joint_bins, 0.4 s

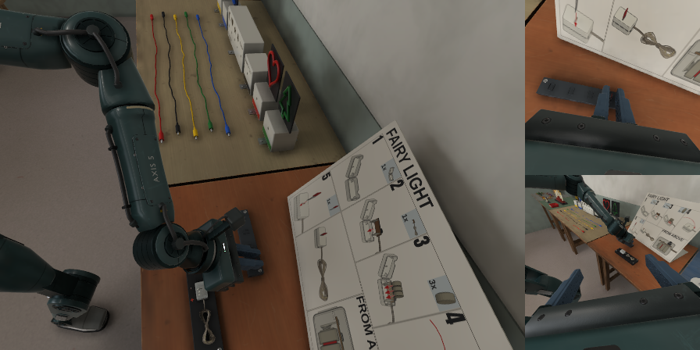R joints 5 40 17 127 -75 82 -51, 373 -196 1070, 28 90 -35, 95 -22 21, 110. L joints 83 24 -116 81 34 -67 -71, 624 186 841, 67 31 -68, 41 -91 -1, 12. Torso joints 404. Base. Camera 606 -29 1390, 0 61 -79, 98 15 12

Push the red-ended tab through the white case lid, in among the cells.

128 128 128 128 128 128 128 255 128 128 128 128 128 128 128 0 128 128 128 128
